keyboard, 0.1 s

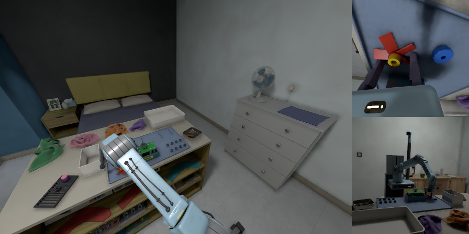R -380 706 539, 0 100 0, -85 0 53, 59. Base. Camera 729, 0 50 86, 100 0 0

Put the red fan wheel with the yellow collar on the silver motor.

-
